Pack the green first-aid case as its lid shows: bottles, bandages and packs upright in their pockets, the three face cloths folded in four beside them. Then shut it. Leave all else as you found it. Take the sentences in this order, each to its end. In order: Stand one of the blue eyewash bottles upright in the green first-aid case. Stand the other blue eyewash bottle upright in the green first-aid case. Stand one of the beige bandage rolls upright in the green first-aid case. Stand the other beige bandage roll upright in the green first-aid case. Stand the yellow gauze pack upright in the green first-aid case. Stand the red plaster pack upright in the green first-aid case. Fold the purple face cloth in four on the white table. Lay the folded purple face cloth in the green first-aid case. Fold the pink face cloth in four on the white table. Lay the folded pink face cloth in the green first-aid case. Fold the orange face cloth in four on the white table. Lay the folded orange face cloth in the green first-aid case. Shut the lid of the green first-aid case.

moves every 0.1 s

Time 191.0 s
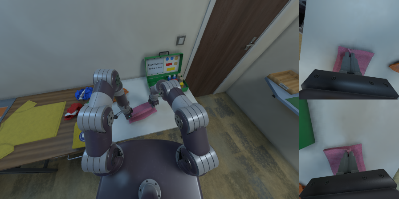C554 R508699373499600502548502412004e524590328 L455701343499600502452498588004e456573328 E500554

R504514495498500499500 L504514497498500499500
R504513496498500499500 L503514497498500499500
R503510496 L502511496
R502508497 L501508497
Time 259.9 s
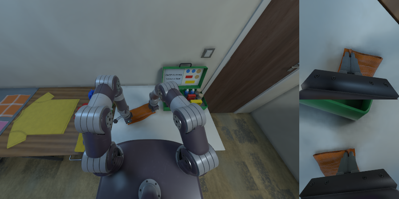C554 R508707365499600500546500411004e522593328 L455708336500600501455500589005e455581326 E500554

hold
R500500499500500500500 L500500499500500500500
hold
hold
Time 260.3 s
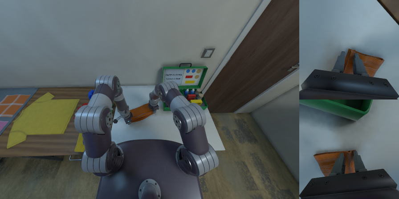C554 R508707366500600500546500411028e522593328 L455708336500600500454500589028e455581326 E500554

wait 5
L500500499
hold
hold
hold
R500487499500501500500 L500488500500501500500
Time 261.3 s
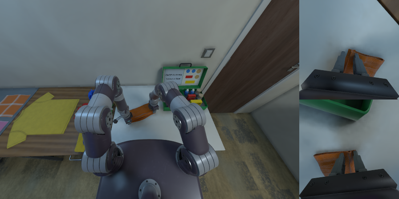C555 R508706365500600500546500411028e522593328 L454707336500600500455500589028e455581326 E500554

R500476499500502500500 L501477501500502500500
R499479498500505500500 L501480504500504500500
R498489496500507500500 L501489507500507500500
R497494497500508500500 L501493510500509500500
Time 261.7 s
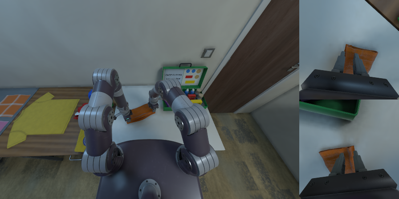C554 R508699365500600500538500408028e523586326 L455700339500600500462500592028e455574329 E500554

R497495497500508500500 L501495507500508500500
R498496497
hold
hold
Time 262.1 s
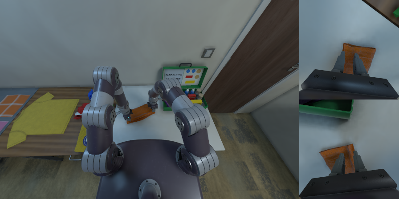C554 R507698364500600500533500406028e522585325 L455700340500600500467500594028e455572330 E500554

hold
hold
hold
R500499500
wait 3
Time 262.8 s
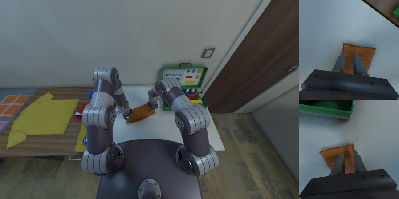C554 R507698364500600500533500406028e522585325 L455699341500600500467500594028e455572330 E500554

R498498497500508501516 L501498507500507500516
R495497495500515501500 L501497515500514500500
R494496494500518501500 L502497517500517500500
R494496493500518501500 L502496517500518499500
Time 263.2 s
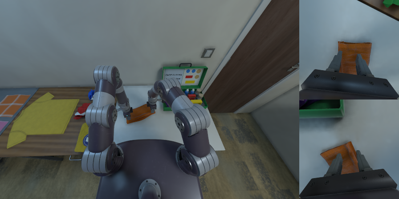C555 R505697363498600500515501401044e521584324 L455699346499600500483500599044e455572332 E500554

R494497492500517501500 L502496517500518499500
R494496493500517501500 L502496518500518499500
R494496493500518500500 L502496518500518499500
R494497494500518500500 L501496518500518499500
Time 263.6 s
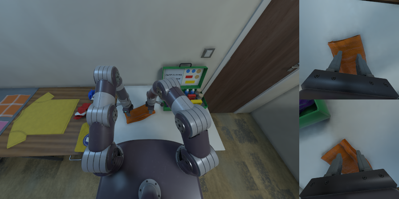C554 R502696360498600501489501401044e520582323 L456698354501600499510500599044e455573332 E500554

R494497494500517501500 L502496517501517500500
R493497494500517501500 L503497516501517500500
R491499494500517501500 L506499513500518499500
R489501494501517502500 L508500511499518499500
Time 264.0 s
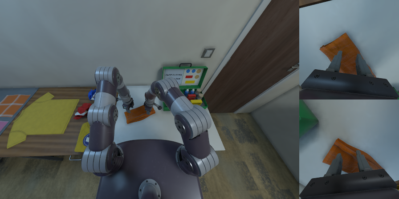C554 R499695358497600502463500407044e518581321 L457697361502600499537500593044e455575333 E500554

R488502494501518502500 L510502510499517499500
R487503494501518502500 L512503508499517499500
R487503495502517501500 L512503507499517499500
R487503495502517501500 L512503507498517498500
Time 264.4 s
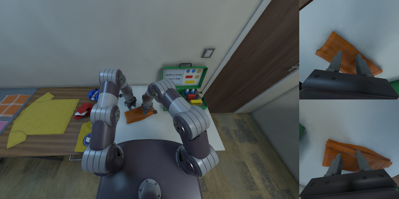C555 R493697356495600505439501421044e514582319 L462698365503600496560501580044e458579335 E500554

R487503495501517502500 L511502507499517498500
R487503495501517502500 L511503507499517499500
R487503495502517502500 L512503508499518499500
R487503495502517502500 L512503508499518499500
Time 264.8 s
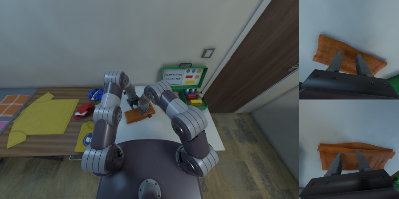C555 R487698354495600508421501439044e510583317 L467700369504600492579502561044e461583336 E500554

R487503495501518502500 L512502508499517498500
R488502495501517501500 L511502507499516498500
R493501497501510501500 L507501503499510499500
L502500500500503500500
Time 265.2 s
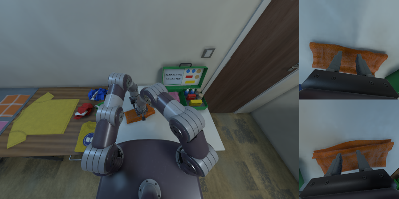C555 R482700352495599511409500458044e507584316 L471701372504599489591501542044e463587337 E500554

R500499499
hold
R500500499 L501500499
R501503499 L500504499
